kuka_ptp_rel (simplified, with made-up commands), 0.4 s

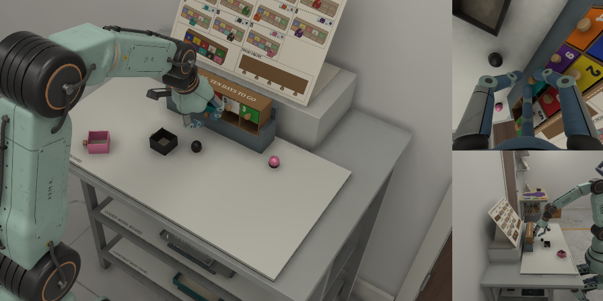R joints -7 -3 112 -5 33 4, 498 50 885, 42 3 -91, 90 8 42, 23, tips 0 -19 146, 18 10 147, -17 10 147. Torso joints 60. Base. Camera -250 -589 1732, 57 43 -70, 63 -78 3

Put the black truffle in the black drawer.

PTP_REL {A1 -1.76, A2 -2.30, A3 4.27, A4 -2.79, A5 -4.03, A6 3.92}
GRIP(23.2)
